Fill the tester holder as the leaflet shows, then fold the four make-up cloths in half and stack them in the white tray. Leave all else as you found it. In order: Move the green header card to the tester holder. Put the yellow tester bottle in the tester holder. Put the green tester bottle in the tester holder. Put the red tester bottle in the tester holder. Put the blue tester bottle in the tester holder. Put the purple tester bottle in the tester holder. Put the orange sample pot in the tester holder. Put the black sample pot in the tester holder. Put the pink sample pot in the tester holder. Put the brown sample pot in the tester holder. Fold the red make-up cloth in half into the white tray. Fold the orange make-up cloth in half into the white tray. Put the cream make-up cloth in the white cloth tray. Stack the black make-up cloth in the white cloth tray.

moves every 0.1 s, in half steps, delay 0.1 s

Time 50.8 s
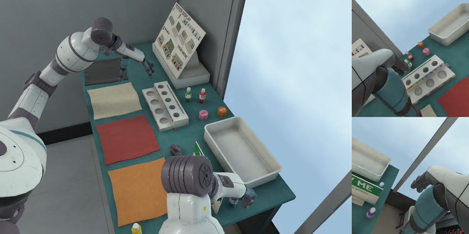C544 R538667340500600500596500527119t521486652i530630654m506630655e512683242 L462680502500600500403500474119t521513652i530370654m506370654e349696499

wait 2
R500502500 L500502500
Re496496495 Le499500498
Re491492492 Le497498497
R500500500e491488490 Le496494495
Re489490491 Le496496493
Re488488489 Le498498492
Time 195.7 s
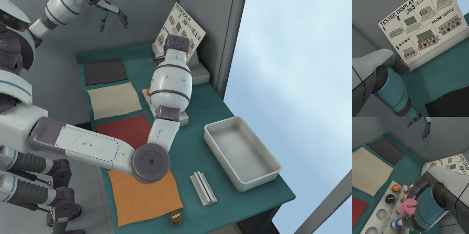C544 R491679498506600502464500593037t521528653i530585655m506585654e487669371 L417680620500600500407500463119t521513652i530370654m506370654e300688592

R461570508
R479580506
R492584507e485536492
R498586507
R500584506
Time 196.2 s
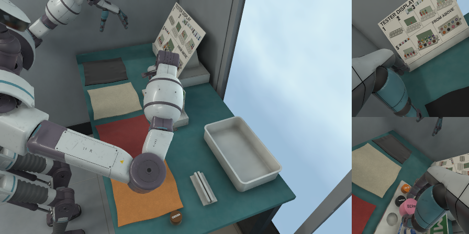C544 R486699500505600503464500593037t521528653i530585655m506585654e483679369 L417680620500600500407500463119t521513652i530370654m506370654e300688592

R502584506
R504582505
R507576504499500498500
R507560504
R507546502
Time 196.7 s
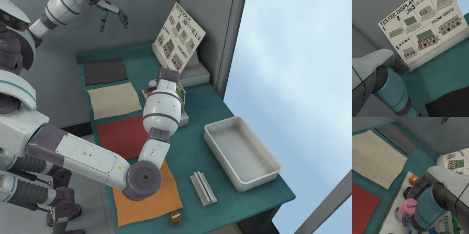C544 R487719501506600502464500593037t521528653i530585655m506585654e479688369 L417680620500600500407500463119t521513652i530370654m506370654e300688592

R505528503
R502514501
hold
hold
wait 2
R500502500501500502500
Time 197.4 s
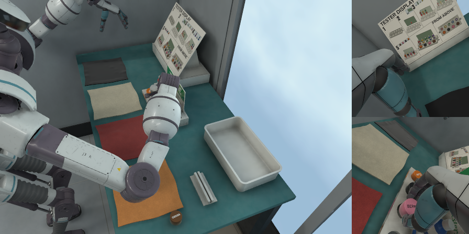C544 R488723501506600502464500593037t521528653i530585655m506585654e478690369 L417680620500600500407500463119t521513652i530370654m506370654e300688592

R498504501
hold
R500502500
R500502500
R500504500
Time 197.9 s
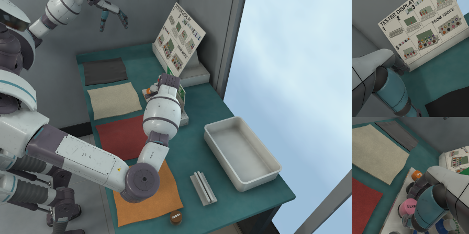C544 R487724501505600503464499593037t521528653i530585655m506585654e478691369 L417680620500600500407500463119t521513652i530370654m506370654e300688592

R500504500
R500506500
R500508500e501496498
R500510500
R502508499
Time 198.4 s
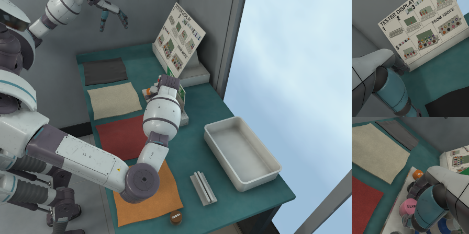C544 R487726501505600503464499593037t521528653i530585655m506585654e478690368 L417680620500600500407500463119t521513652i530370654m506370654e300688592

R500510500
R500508500
R500510500
R500510500
R498510501
